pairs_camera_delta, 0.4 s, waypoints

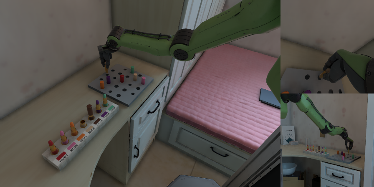R -179 -150 928, -6 74 67, -55 -58 59, 7, tips 15 35 124, 24 57 126, 6 57 125, -10 40 61. Camera 601, 6 -74 -67

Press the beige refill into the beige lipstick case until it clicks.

position x=-3 y=-11 z=-96 rotation rx=+0.1 ry=-2.7 rz=-2.5 grip=-7 thumb thumb_x=+1 thumb_y=+10 thumb_z=-3 index index_x=-1 index_y=-5 index_z=-2 middle middle_x=+0 middle_y=-5 middle_z=-2 ring ring_x=+0 ring_y=+1 ring_z=-4
